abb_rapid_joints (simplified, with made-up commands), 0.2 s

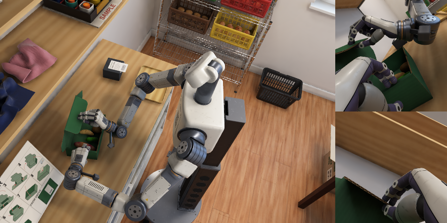R joints 46 19 -92 85 -82 -88 116, 598 -17 1062, 100 2 1, -1 0 100, 1, tips 16 39 124, 24 54 126, 7 55 125, -10 43 56, -22 42 51. L joints 34 32 -34 74 109 -72 -82, 545 118 932, 2 -51 -86, -2 86 -51, 33, tips 15 -23 124, 24 -71 125, 6 -71 125, -10 -40 66, -21 -39 59. Torso joints 794. Base. Camera 275 860 2366, -7 -61 -79, -98 -9 15
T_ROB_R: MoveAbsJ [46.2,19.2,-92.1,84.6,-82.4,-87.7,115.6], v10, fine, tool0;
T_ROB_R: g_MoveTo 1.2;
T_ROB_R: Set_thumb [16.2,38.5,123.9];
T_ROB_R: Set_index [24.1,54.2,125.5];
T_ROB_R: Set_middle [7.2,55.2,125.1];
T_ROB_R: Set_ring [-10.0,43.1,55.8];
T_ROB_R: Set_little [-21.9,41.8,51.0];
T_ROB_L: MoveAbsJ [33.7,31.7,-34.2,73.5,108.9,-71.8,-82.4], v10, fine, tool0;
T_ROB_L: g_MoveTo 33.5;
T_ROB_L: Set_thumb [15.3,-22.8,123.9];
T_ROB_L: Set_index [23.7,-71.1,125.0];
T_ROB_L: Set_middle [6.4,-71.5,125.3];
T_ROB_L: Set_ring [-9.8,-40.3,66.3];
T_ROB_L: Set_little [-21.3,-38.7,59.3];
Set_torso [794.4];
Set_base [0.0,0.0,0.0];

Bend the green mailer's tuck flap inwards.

T_ROB_R: MoveAbsJ [45.9,19.4,-92.2,84.9,-81.8,-87.2,115.3], v30, fine, tool0;
T_ROB_R: g_MoveTo 5.0;
T_ROB_R: Set_thumb [16.2,35.5,123.9];
T_ROB_R: Set_index [25.1,57.3,125.5];
T_ROB_R: Set_middle [7.2,58.2,125.1];
T_ROB_R: Set_ring [-10.0,43.3,55.6];
T_ROB_R: Set_little [-21.5,41.9,51.1];
T_ROB_L: MoveAbsJ [33.9,31.5,-34.7,72.7,108.4,-72.1,-82.4], v30, fine, tool0;
T_ROB_L: g_MoveTo 4.7;
T_ROB_L: Set_thumb [17.3,-45.9,117.9];
T_ROB_L: Set_index [22.7,-60.1,123.0];
T_ROB_L: Set_middle [5.4,-59.5,121.3];
T_ROB_L: Set_ring [-9.8,-40.3,63.4];
T_ROB_L: Set_little [-20.3,-38.7,56.3];
